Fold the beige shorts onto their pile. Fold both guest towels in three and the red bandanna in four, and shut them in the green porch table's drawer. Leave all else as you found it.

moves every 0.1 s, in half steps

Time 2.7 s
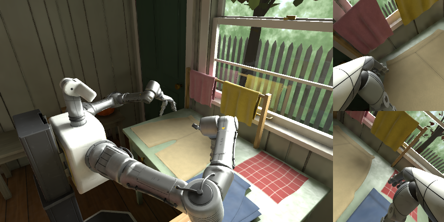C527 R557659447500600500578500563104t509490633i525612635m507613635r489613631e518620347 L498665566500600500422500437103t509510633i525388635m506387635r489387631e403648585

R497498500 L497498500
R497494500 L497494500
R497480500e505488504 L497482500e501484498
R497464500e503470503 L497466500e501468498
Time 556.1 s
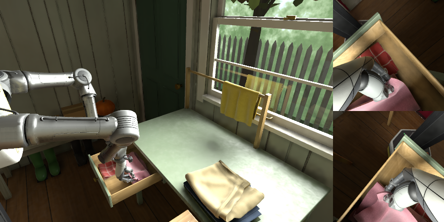C527 R446713465555574539440567457000t519553631i526562636m505561635r489555632e456594406 L421713509558575533565433537000t518452632i527441636m507440637r489448631e370592537

Rt503529482 Lt504467481
Rt503529482 Lt504467481
R500498497t503529482 L497498500t504467481
R499500494t503529482 L496500499t504467481
R499502489499500502500t503529482 L494502498499500502500t504467481
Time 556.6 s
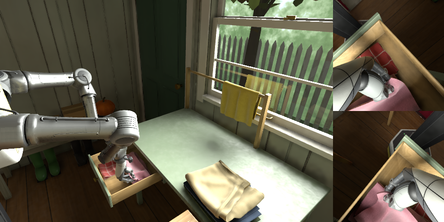C527 R446713464555574539439567457000t519553631i526562636m505561635r489555632e456594405 L421713509558575533565433537000t518452632i527441636m507440637r489448631e370592537

R499504489t503529482 L494504498t504467481
R499502489499500502500t503527485i494475489m501489495 L493502499t504469483i494523489m499515492
R499500492499500502500t501513493i496484493m501494497r500503500 L493500499499500502500t501483492i496513494m499509495r500496500
R499498494499500502500t498494501i498495497m501499499r500506500 Lt499500500i498503498m499502497r500493500
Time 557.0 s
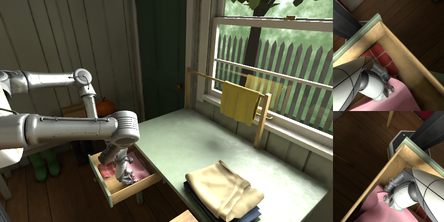C527 R446714462553576538438566456000t519552631i526562636m506561635r489557632e456595404 L420714509557576532566435537000t518452632i526440636m507439637r488445632e370592537

R498496496t497483503i498504499m501505500r500508499 L497496500t498511502i499495499m499496498r500492500
R498496496t497486504i499499499m501501500r500505499 L497496500t498509502i499500499m500500498
R497496497t497486503i499503500m501503500r500506500 L496496499t498511502i499497500m500497500r500494500
R497496497499500502500t499494501m500503500 L497496497499500502500t499505501i500497500m500497500
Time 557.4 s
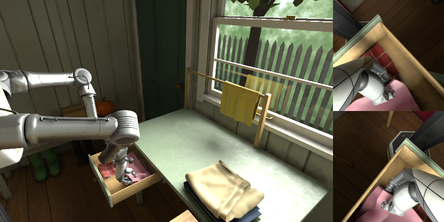C527 R446714462553576537438565456014t516534635i525564635m507565635r489566631e457594404 L419714509557576532566435538010t516464634i525437635m507437635r488436632e370592538

R497496497t499495499i500506500m500506500r500506500 L497496497t499505500i500494500m500494500r500494500
R495496496499500502500t500501499i500502500m500501500r500501500e498492509 L494496495t500501500i500498500m500498500r500498500
R491496492497500503500t500498499i500504500m500503500r500503500 L488496493500500503500t499503500i500496501m500496501r500496500
R486496488497500503500t500498500 L485496490499500504500i500498500m500498500
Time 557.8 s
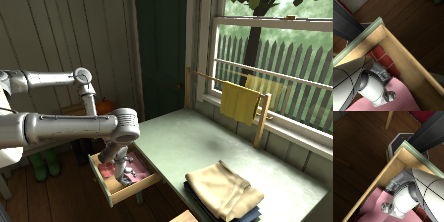C527 R445713461552578536437563455021t516532634i525569635m507569635r489570631e457592405 L418713508555577532567436538018t516467635i525432636m507432635r488432632e370591538

R482496487497500503500t499494500i500506500m500506500r500506500 L482496487497500503500t499505500i500494500m500494500r500494500
R480496486497500503500t500497500i500502500m500503500r500503500 L480496486497500503500t500501500i500498500m500499500r500499500
R480496486497500503500t499496500i500504500m500504500r500504500 L479498488t499503500i500496500m500496500r500497500
R483498486497500503500r500502500 L479498488499500502500i500499500m500498500
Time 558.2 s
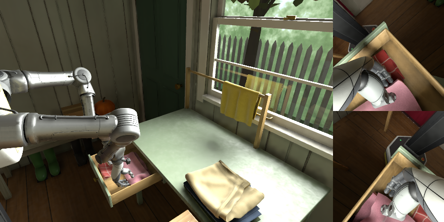C527 R441713458550579535435561454030t515527634i525574635m507574635r489575631e457592405 L414713505554579530568438539026t515470635i525428635m507428635r488428632e369590538

R486498488498500506500i500503500m500503500r500502500 L482498490499500504500t499505500i500496500m500495500r500495500
R488498493t500499500 L488498493m500497500
R494498495499500502500 L494498495
L497498497
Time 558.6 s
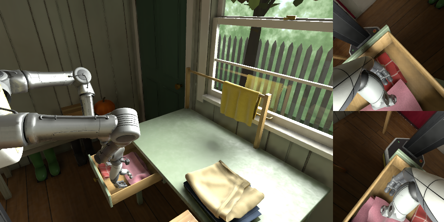C527 R439713457548581534434559453034t515526634i525576635m507576635r489576631e457592404 L412713504553580530569440539033t514474635i525425636m507424635r488424632e369590538

hold
hold
R500488503503502497500t500499500r500501500 L497484497500500497500i500499500m500499500
R502480507505506494500 L496470499501500496500
R504472508505508491500 L493458499503500497500t500501500i500499500r500499500
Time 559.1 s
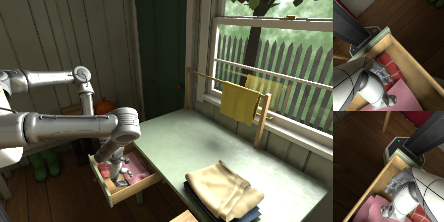C527 R440711457549580534434560455034t515526634i525576635m507576635r489577631e457591404 L412711504553579530569439539034t514475635i525424636m507424635r488423632e368588540

R502470510505508491500t500499500i500501500m500501500 L493450496503500497500
R504470511505508491500 L494444498503500497500t500501500i500499500m500499500r500499500
R507476514506508492500 L494442498501500496500
R516484518505506494500 L494444498502500494500t500501500i500499500m500499500r500499500
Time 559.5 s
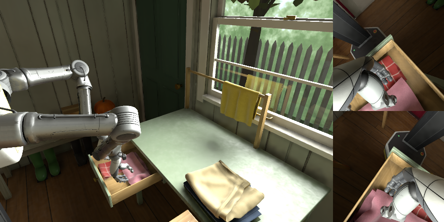C527 R441705460557575534436566461036t514525634i525577635m507577635r489577631e458589403 L411700504555577531567436538036t514475634i525423636m507423635r488422632e366580543

R525492523502506494500 L494448498
R533496530502508494500 L496456499503500497500t500502500i500499500m500499500r500499500
R538496532502508494500 L494466498503500497500
R540496533504506495500 L497480497
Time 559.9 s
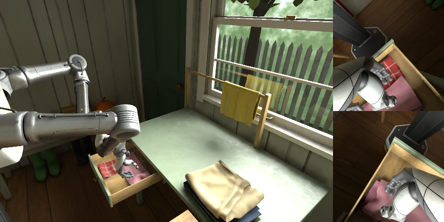C527 R447704466561572532436569466036t514525634i525577635m507577635r489577631e457589406 L410690503558575532565434537038t514477634i525422636m507422635r488421632e364573545

R537496531504506495500 L498492499
R531496526502506494500 L498498499
R525498520502506494500
R514504509
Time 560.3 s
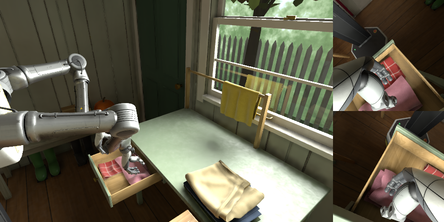C527 R456704473566569530438573471036t514525634i525577635m507577635r489577631e456589409 L410688504558575533565433537039t514477634i525422636m507422635r488421632e364573545

R505510497501502498500
R504514493 L498498499501500498500
R502518491
R502518491
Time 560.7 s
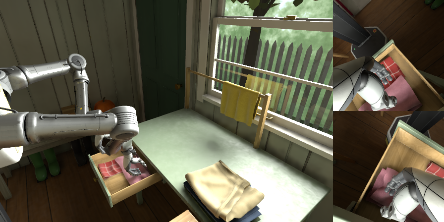C527 R457707472567568530438573472036t514525634i525577635m507577635r489577631e455592408 L410688504559574533564433536039t514477634i525422636m507422635r488421632e364573545

R503518490
R503516490
R502514488
R502512486
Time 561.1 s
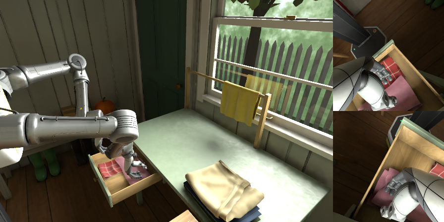C527 R458711470567568530438573472036t514525634i525577635m507577635r489577631e455595407 L410688504559574533564433537039t514477634i525422636m507422635r488421632e364573545

R502510486
R502508488
R502508491
hold
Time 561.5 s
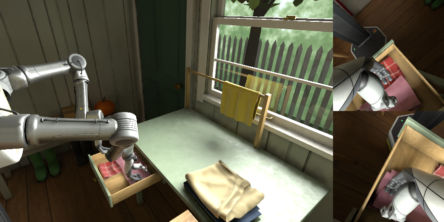C527 R459713468567568530438573472036t514525634i525577635m507577635r489577631e455597405 L410688504559574533564433537039t514477634i525422636m507422635r488421632e364573545

hold
hold
R499498494
R498498490
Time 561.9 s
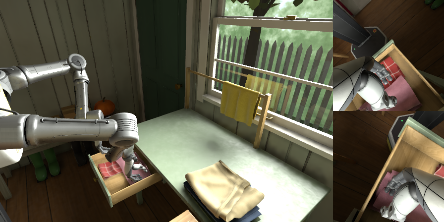C527 R459713467567568530438573472036t514525634i525576635m507577635r489577631e456597405 L410688504559574533564433537039t514477634i525422636m507422635r488421632e364573545

R497500487
R496498486
R495488491
R494478495i501501501
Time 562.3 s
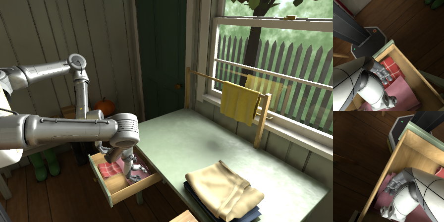C527 R458712465567568530438573472036t514525634i525577635m507577635r489577631e456596403 L410688504559574533564433537039t514477634i525422636m507422635r488421632e364573545

R494470498e505474504
R493464496t500499500r500501500
R488458498501496498500i500500499
R484452497503492497500m500501500r500501500
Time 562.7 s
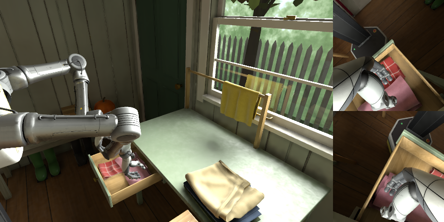C527 R456704465566568532439574471037t514524634i525577635m507577635r489578632e458590402 L410688504559574533564433537039t514477634i525422636m507422635r488421632e364573545

R480448496501490496500
R478448495500492497500t500499500i499501500r500501500
R478448498501492498500
R478452498503492497500t500499500i500501500m500501500r500501500
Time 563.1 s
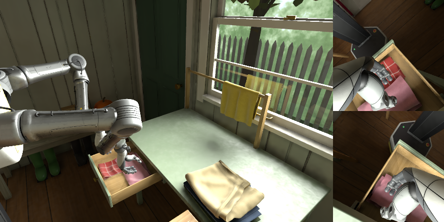C527 R452692465565566537443575468038t514524634i524578635m507578635r489579632e460582400 L410688504559574533564433537039t514477634i525422636m507422635r488421632e364573545

R481458497501490496500
R487466497501492496500
R493482496501496498500
hold
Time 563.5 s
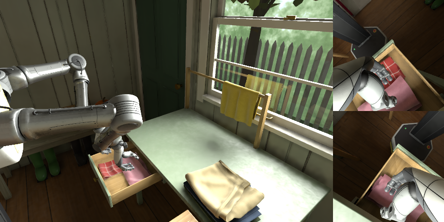C527 R450687464565564541446577466039t514523634i525578635m507579635r489579632e460577399 L410688504559574533564433537039t514477634i525422636m507422635r488421632e364573545

hold
hold
hold
R507488504504498493500t500498500i500502500m500501500r500501500 L506490499506500490500t500501500i500498500m500498500r500498500
R515476507510498485500m500502500r500502500 L516480503512500479500i500499500m500499500r500499500
